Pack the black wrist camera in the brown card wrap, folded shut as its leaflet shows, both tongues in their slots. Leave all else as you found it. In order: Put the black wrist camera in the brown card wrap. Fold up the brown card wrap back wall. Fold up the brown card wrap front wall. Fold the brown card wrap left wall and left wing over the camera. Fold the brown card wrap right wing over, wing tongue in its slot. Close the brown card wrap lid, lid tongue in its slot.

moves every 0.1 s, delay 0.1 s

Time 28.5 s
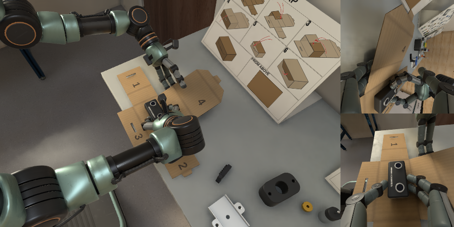C559 R487667351468570563589499546040t500472645i512529647m488529646e438610275 L502658373553550431523414455091t500554646i512447647m488445647e403602379

Rt500492500i500506500m500509500
Rm500510501
Rm500511501 Lm500504501
Rm500511501 L499499499500500501500
Rm500510501
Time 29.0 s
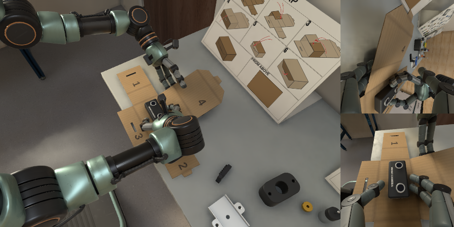C559 R486667351468570563589499546054t500464645i512535647m488534646e438610275 L502658373553550431523414455091t500554646i512447647m488447647e403602379

Rm500509501
Rt500499501
Rm500507502
Lm500505500
hold
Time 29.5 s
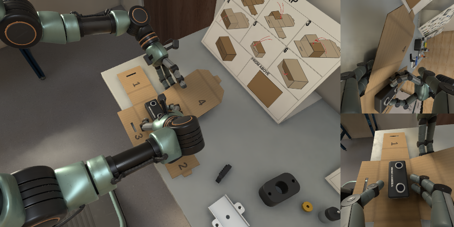C559 R487667351468571563589499546058t500463646i512535647m488539647e438610275 L502658373553550431524414455091t500554646i512447647m488447647e404602379

Rm500504501
hold
Rm500503500
R500497498
R501490495m500502500 Lm500503500
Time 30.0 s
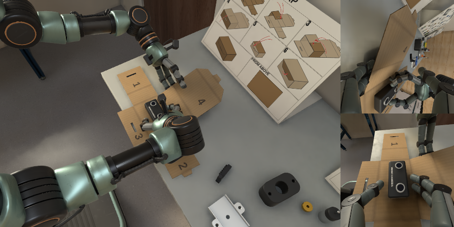C559 R487667351468571563589499546058t500463646i512535647m488540647e438610275 L502658373553550431524414455090t500554646i512447647m488448646e404602379

R502483493499502502500t500505500i500495500m500493500
R503478490497505505500m500489500
R504478488495510509500t500505500i500495500m500488500 Lm500500501
R506481488492517515500t500505500i500496500m500494500
R505486489490522519500t500503499i500498500m500498499 Lm500499500
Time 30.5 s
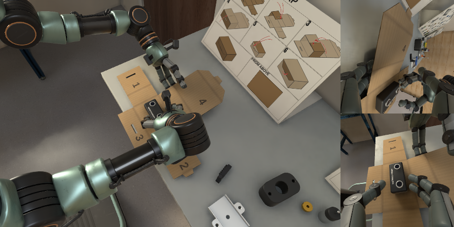C559 R489658346468571563593511534046t500467646i512531647m488531647e438611271 L502658372553550431524414456090t500554646i512447647m488449647e403602379

R505488489488524521500t500509498i500493499m500495498
R504492490488525522500t500503499i500498499m500497499
R501497495488525521500t500506499i500495499m500494499 L499498500
R498502498488526521500t500497501i500502501m500501501
R496506502488526521500i500502501
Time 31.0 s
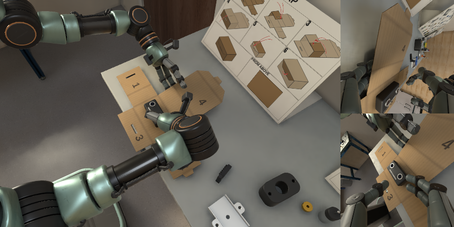C559 R491654342469572562585550484034t500475644i512526646m488525646e438611269 L502658373553550431524414455090t500554646i512447647m488448647e403602379

R495509503488526521500 Lm500499500
R495510504488525520500 Lm500499500
R494509504489523519500
R495507503490519516500 Lm500501500
R497508501493513510500
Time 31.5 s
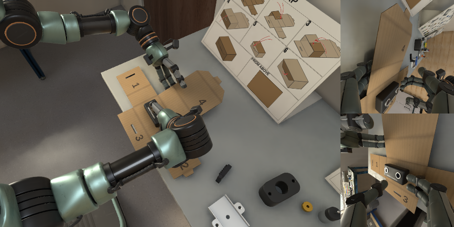C559 R489659344469574560543567440039t500471645i512528647m488528647e436611271 L502658373553550431524414456091t500554646i512447647m488446647e403602379

R498511500497506504500
R499513499
R499511499
R500508500 L498497498502501497500
R499506500 L495493497506503490500
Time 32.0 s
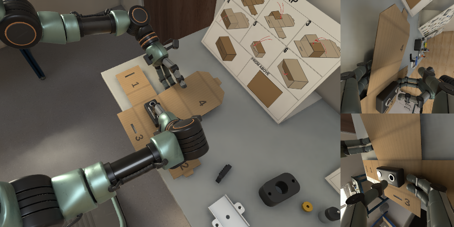C559 R488665344469574559534567434039t500471645i512527646m488527646e437611272 L502658373553550431524414455091t500554646i512447647m488446646e403603379

R499506500 L492490495510505485500
R498505500i500504501m500504501 L491489495511505483500
Ri500506502m500506502 L489488495512506481500m500503501
Ri500508502m500508502 L484486493514507477500
Ri500509502m500509502 L479486490515506473500m500504501
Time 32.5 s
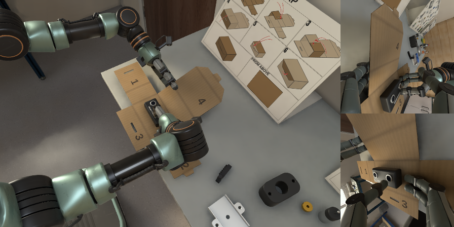C559 R489666344470575559534566434034t500471645i512523645m488523645e437611272 L497653370561545435492422438091t500554646i512447647m488445647e390610372

Ri500510502m500510502 L475489488515503472500m500505500
Ri500511503m500511503 L471495486515501471500
Ri500511503m500511503 L470502484515500470500m500505500
Ri500511502m500511503 L472508485514500472500
Ri500511502 L474512486514500474500
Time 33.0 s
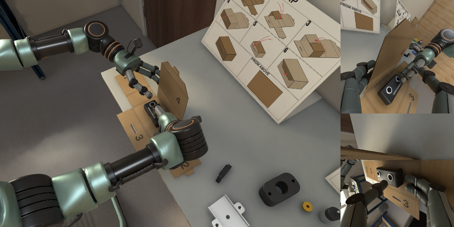C559 R488666345470575559534567434037t500471645i512525646m488526646e437610272 L483650363579524443456458421090t500554646i512447647m488448647e367614361

Ri500511502m500511502 L482510495509500483500
Ri500512502 L494502509501500498500
Rm500512502 L501495521496501510500m500501500
L503492527494501516500
Ri500513501m500512502 L498496523499502514500m500499500
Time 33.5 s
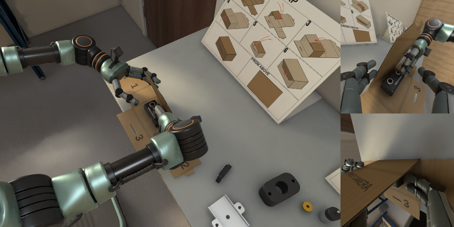C559 R488666345470575559534567434038t500471645i512526646m488526646e437610272 L478651367580520444451467419090t500554646i512447647m488449647e365614366

Rm500513502 L489502512510504506500
Ri500513501 L480509499518506499500m500498500
Ri500514502 L475513493523507495500
Rm500513502 L475514491524507493500
Rm500513502 L475514490525508492500
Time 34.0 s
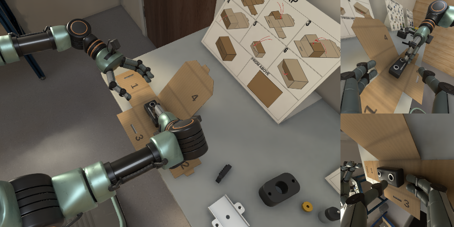C559 R488665345470575559534567434039t500471645i512527646m488527646e437610272 L469655370574538445445487417090t500554646i512447647m488448647e356614365

L476516490525508491500
Rm500514502 L480520490524506490500
Ri500514502 L486522491522504490500
L493523492517502491500
L502519496511501493500
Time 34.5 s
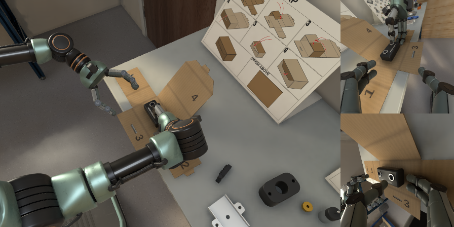C559 R488665345470575560534567434039t500471645i512528646m488527646e437610272 L458666365577547456439533428090t500554646i512447647m488448647e347612356

L514511502506501495500
L519499506501500499500
Ri500514502m500514502 L515489506496500505500
L510483505492500508500
L510481506490500509500
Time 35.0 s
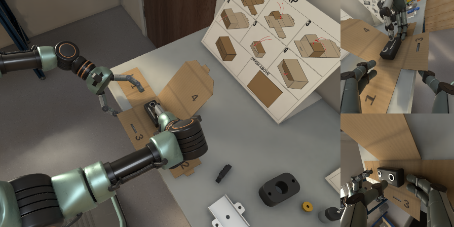C559 R488665345470575560534567434039t500471645i512528647m488528646e437610272 L465667367577547457439536430091t500555646i512447647m488448647e354614358

L512483507489500509500t500498500
L516486509488500509500
L518491510489499509500
L520495511490499508500t500497500
Rm500514502 L518498509492500507500
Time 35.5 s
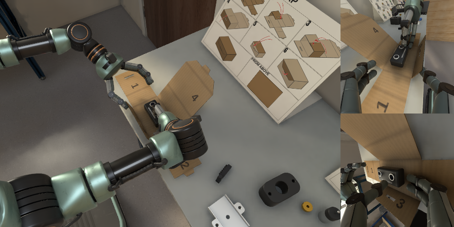C559 R488665345470575560534567434040t500471645i512528647m488528647e437610272 L472661371569550447435510425092t500556645i512447647m488448647e365614367

Lt500496500
hold
hold
hold
L501500500
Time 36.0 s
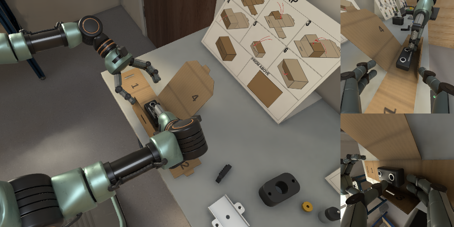C559 R488665345470574560534567434040t500471645i512528647m488528647e437610272 L475660373567550445435503424090t500554645i512447647m488448647e368614369

L497500501500500502500t500499501i500507500m500507500
L489498504498501506500i500512500m500512500
Rm500515502 L482497506496501510500t500499500i500512500m500512500
L478496506495500513500t500499500i500512500m500512500
R499503498t500507500i500497501m500497501 L481495504493497516500i500512500m500512500
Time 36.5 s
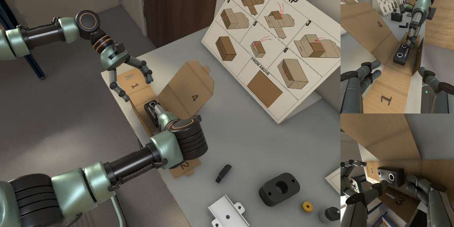C559 R488665345470575560534567434040t500471645i512528647m488528647e437610272 L468659375559556442435491425077t500554646i512459647m488460647e365614372

R499496498t500512500i500489500m500489500 L491494501492493517500i500512500m500512500
R500491495500499500500t500512500i500488500m500488500 L501494498493489518500i500512500m500512500
R501490490500496499500t500502500i500496499m500496499 L505494496493488518500i500512500m500512500
R501494482498493498500t500508497i500493497m500492497 L506494495493487517500i500512500m500512500
R503495476497491498500t500502499i500498499m500498499 L506494495493486517500i500512500m500512500
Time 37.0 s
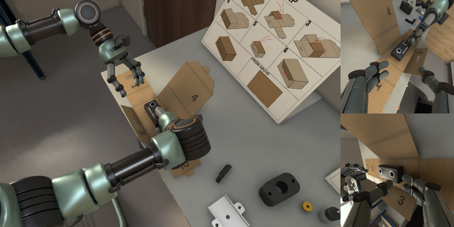C559 R489662341468576556539565434019t500482645i512518646m488518646e438611270 L468657375550566444458461418060t500554646i512477647m488477647e368614371

R504495474497490497500t500509497i500493498m500493498 L507494496494487518500t500488500i500503499m500503499
R504495473496490497500t500512495i500490497m500490497 L507495496494487518500t500493500i500503500m500503500
R504496473496489497500t500516494i500487496m500487496 L508495496493487517500t500487500i500503500m500503500
R504496473496489497500t500495503i500503502m500503502 L507495496493487517500t500488500m500503500
R503495473496489497500t500489505i500506503 L507494496493486518500t500488500
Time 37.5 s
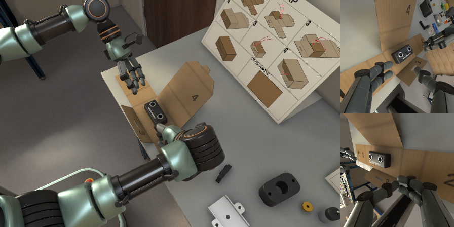C559 R491660326462582544555558439000t500496641i512507643m488507643e442611264 L472655373540574446496443418039t500541646i512484647m488485647e377613368

R503495473496490497500i500507503m500507503 L506494496493486518500t500488500
R505497473496491497500t500495502 L506496496494487517500t500488500
R507500473497493498500 L507499497494488516500t500487500
R509503474498496499500 L505506497495490512500t500487500
R510506476 L502517499497494507500t500495499i500504499m500504499
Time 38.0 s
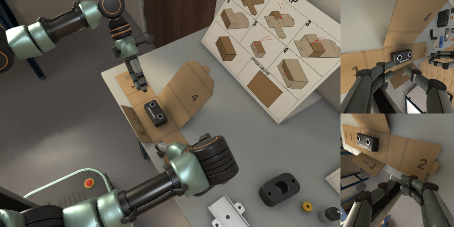C559 R495660311460586533565552445012t500485645i512514646m488514646e446610257 L475655371529579446532438428020t500522646i512485647m488485646e387611367

R510506478500499499500 L501524500499497504500t500488495i500511496m500511496
R508505482 L499524500t500497499i500501500m500501500
R505503488500500500500 L499519499t500491497i500504498m500504498
L499513500t500503502i500494502m500494502
L499509500t500501502
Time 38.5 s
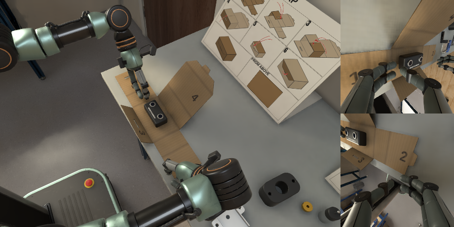C559 R499663303460586533566552445012t500485646i512514646m488514646e449609251 L476666371528579446536439430005t500513643i512491645m488490645e388611368

R499499500 L499507500
L499505500
L499504500
L499505500i500497501
Lm500496501
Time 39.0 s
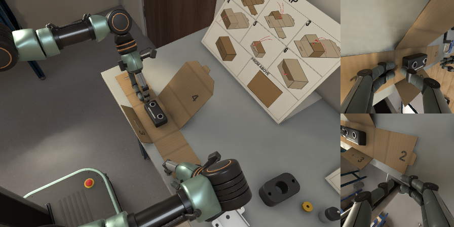C559 R498663303461586533566551445012t500485646i512514646m488514646e449609251 L476668371528579446536439430009t500515645i512489645m488489645e388611368

Li500495502m500495502
L499504499i500494502m500494502
Li500493502m500493503
Li500492502
Lm500492503
R500500501 Li500491503m500491503
Li500490503
Lm500490503
R500499500 Li500489503m500490503
Lm500489504
R501500500 Li500488503m500489504
R503506500500498500500 Lm500488504
R504512501500496500500
